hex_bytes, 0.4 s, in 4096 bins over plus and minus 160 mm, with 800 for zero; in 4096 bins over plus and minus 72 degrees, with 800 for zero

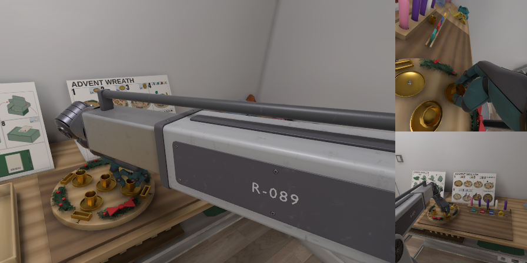R -154 424 517, -2 100 1, 96 1 27, 22, tips 16 29 121, 25 65 123, 6 66 123, -8 29 64, -17 31 56. Base. Camera 493, 4 43 90, 100 -10 0

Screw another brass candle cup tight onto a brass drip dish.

8047FB7F68028099BEEC7800800800800800800800800800800800800800800800800800800
